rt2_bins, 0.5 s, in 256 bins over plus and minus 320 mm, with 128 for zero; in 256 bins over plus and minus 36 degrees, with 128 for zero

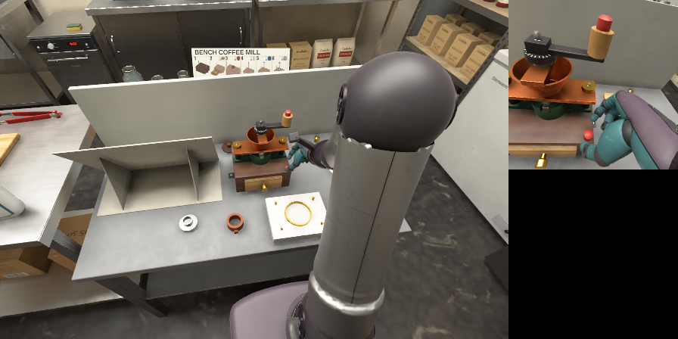R 528 -57 882, 15 42 -90, 94 -34 0, 23, tips 15 20 124, 15 73 125, 7 44 74, -10 40 66, -21 39 59. Base. Head -9 50. Camera 19 141 1484, 63 -10 -77, -15 -99 0

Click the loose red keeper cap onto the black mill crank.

0 128 129 128 128 128 127 194 128 128 128 128 128 128 128 128 128 128 128 128 128 128 128 128 128 128 128 128
